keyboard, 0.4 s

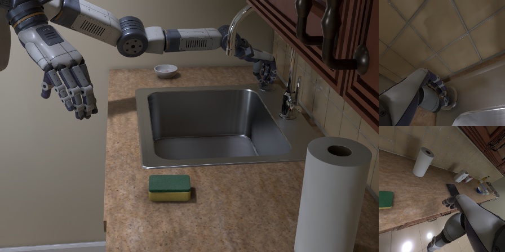R -213 370 850, 0 100 0, 81 0 -59, 96, tips 15 -12 123, 21 106 124, 4 106 125, -13 107 122, -28 104 102. L 278 641 1661, 23 97 9, -89 25 -37, 13, tips 15 -31 124, 22 -60 126, 4 -59 125, -12 -54 122, -28 -56 110. Camera 1579, 1 44 90, 100 -2 0

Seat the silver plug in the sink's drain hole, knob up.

L> d1 r21 x13 thumb 0 3 2 index 0 -1 0
